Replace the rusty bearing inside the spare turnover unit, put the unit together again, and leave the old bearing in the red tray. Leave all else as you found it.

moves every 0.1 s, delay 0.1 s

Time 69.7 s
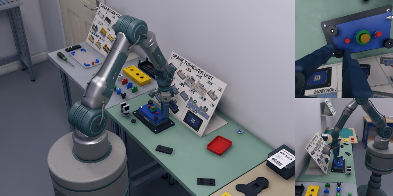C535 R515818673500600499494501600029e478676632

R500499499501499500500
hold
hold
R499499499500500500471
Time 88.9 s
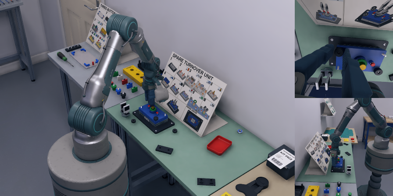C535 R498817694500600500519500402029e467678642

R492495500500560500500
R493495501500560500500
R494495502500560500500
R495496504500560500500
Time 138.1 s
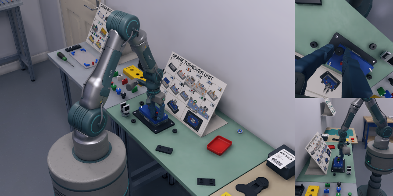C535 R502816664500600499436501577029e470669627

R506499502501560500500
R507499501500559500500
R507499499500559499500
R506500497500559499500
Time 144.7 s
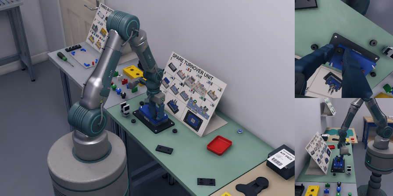C535 R502816664500600499445501583029e471670627

R507499500500559499500
R507499499500559499500
R507500498500560499500
R506501496500560499500
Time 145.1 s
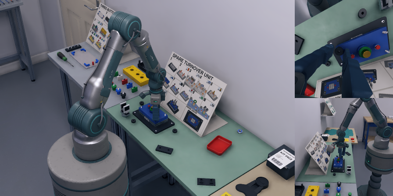C535 R505816665500600499531501595029e473670627

R505502495500559499500
R503503494500559499500
R501503492500559499500
R500502492500555499500
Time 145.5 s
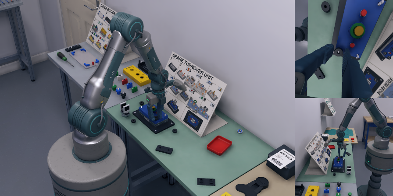C535 R507817663500600500594500535029e474671627

R499500495500535499500
hold
hold
hold
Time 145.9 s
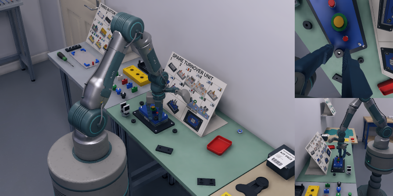C535 R507818661500600500600500494029e474671626

hold
R499499499500500500500
R499499499500500500471
hold
R498499501500487500500
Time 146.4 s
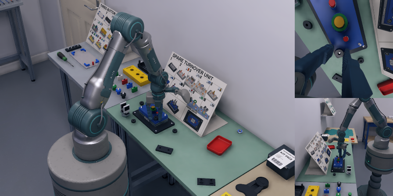C535 R507818661500600500600500494029e474671626

R498499503500463500500
R497499505500446501500
R497499505500440501500
R496499504500440501500
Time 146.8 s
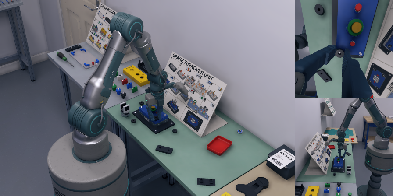C535 R506818663501600500580499560023e474671628

R495499503500441501500
R494499501500441501500
R494499500500440501500
R494499499499440501500
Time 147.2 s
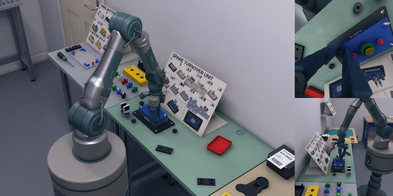C535 R504818664501600501504499600023e472671628

R494499498499441501500
R495499496499441501500
R495499495499440501500
R496499494499440501500
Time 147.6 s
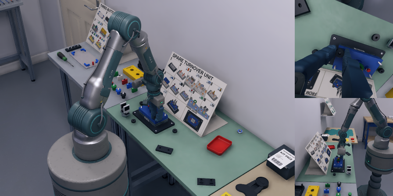C535 R502818663501600501424500565023e472670628

R498499494499440500500
R499499493499440500500
R500499493499441500500
R502499494499441500500
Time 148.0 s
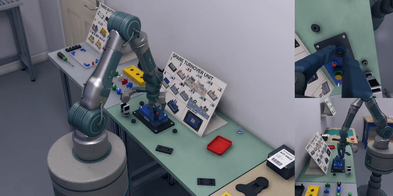C535 R501818661500600501402500482023e472669626

R503499494499440500500
R504499495499440499500
R505499496500440499500
R506499497500441499500
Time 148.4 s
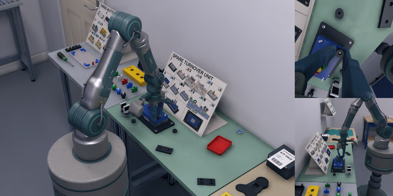C535 R502818659499600500453500412023e473669625

R506499499500441499500
R506499500500440499500
R506499501501440499500
R504499502501454499500
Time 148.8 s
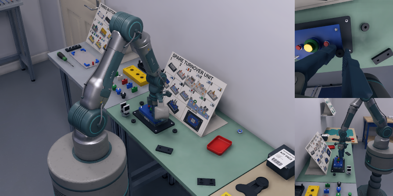C535 R505818659499600500540500408023e474670625

R502499501501478499500
hold
hold
R500499499500500500510
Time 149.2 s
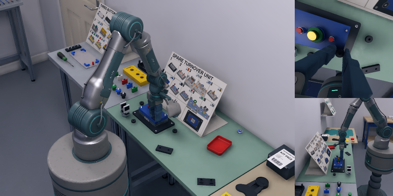C535 R505818659500600500557500418023e474670625

R501498498500500500506
R501495497
R500492497500504500500
R497493496500525500500
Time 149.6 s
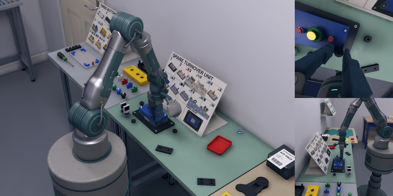C535 R506816658500600500555500417029e473669624

R494497496500547500500
R492499497500558500500
R491499499500560500500
R491499501500560500500
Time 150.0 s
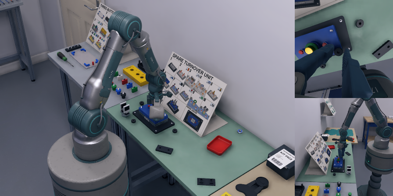C535 R503816657500600500480500402029e472668623

R492499503500560500500
R493499505500560500500
R494499506500560500500
R496499507500560500500
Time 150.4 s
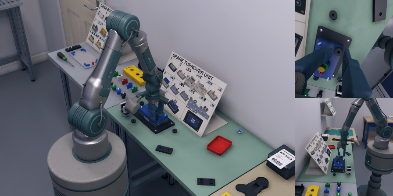C535 R500816660501600500411500455029e470668625

R499499507500559500500
R501499507500559500500
R502499506501560500500
R503499506501560500500
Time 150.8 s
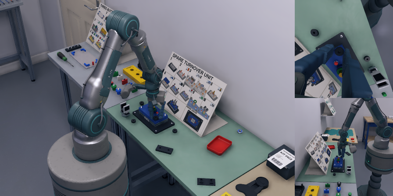C535 R501816663500600499409501541029e470669627

R504499505501559500500
R505499504500559500500
R506499502500560499500
R507500501500560499500
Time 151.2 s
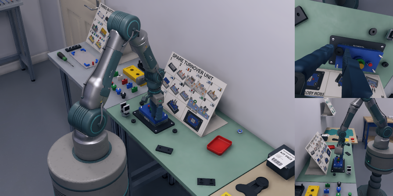C535 R503816665500600499476501597029e471670627

R507501499501559499500
R506502497500559499500
R505502496500559499500
R504502495500559499500
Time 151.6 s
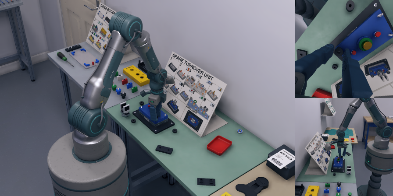C535 R506817664500600500560500580029e473671627

R503502493500556499500
R501501495500535499500
R500499498500512500500
hold
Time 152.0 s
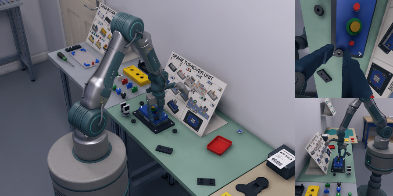C535 R507818663500600500593500537029e474671627

R499499499
R499499499500499499471
R499499499
R498499499500496500500
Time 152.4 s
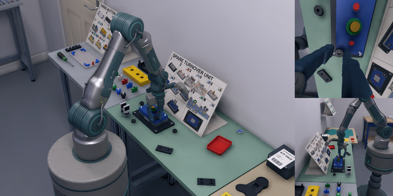C535 R507818663500600500592500538025e474671627

R497499501500476500500
R497499503500454500500
R496499503500443501500
R495499503500441501500
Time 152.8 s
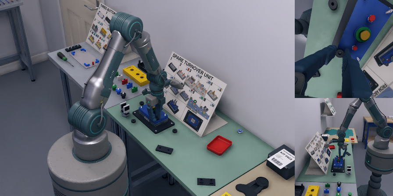C535 R505818664501600500557499582022e473671628

R494499501500441501500
R494499500499441501500
R494498499499442501500
R494498498499442501500
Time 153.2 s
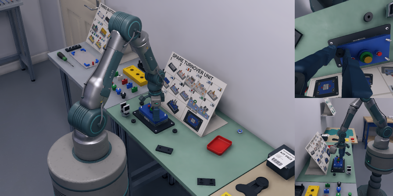C535 R503818664501600501473500596022e472670628

R495498496499442501500
R496499495499441501500
R497498494499441500500
R498498494499442500500
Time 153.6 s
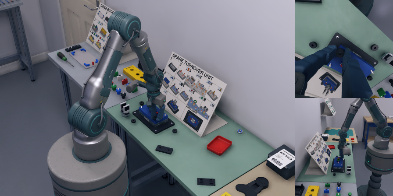C535 R501818663500600501409500540022e471670627

R499498494499442500500
R500498493499441500500
R502498494499441500500
R503498494499442500500
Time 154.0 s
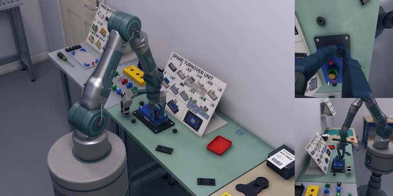C535 R501817660500600500410500455022e472669626

R503499495500442499500
R504499496500441499500
R505498497500441500500
R505497498500442500500
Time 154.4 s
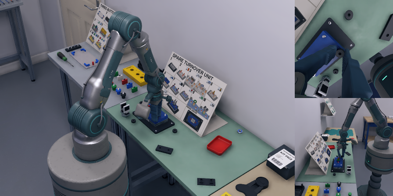C535 R503817659500600500478500403022e473669625

R505497499500442500500
R505497500500446499500
R503498500500466499500
R501498500501488500500
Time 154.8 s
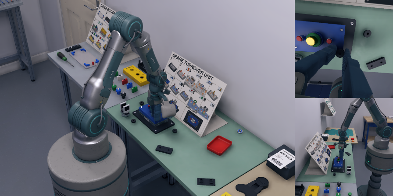C535 R505817659500600499548500412022e473669625

hold
hold
R500488498500504499500
R501478496500512499500
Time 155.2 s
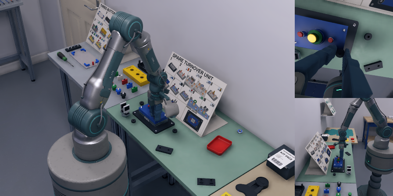C535 R506815659500600500547500412022e472668624

R502480490500528500500
R504491483500543501500
R506503481499550500500
R507511481499551500500
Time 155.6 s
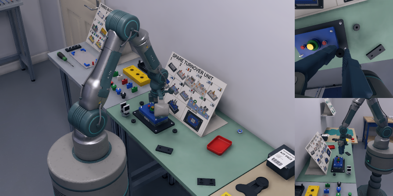C535 R507811653500600500493500400022e471665618

R506516482500552500500
R505518483500552500500
R503520486499551500500
R502522490499551500500
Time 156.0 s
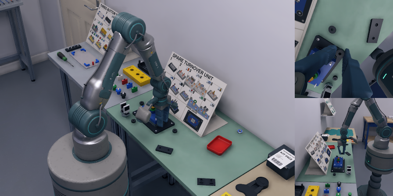C535 R510819646500600500425500434022e478669619

R501525493500549499500
R501527495501543499500
R500521498501527500500
R499513499500512500500
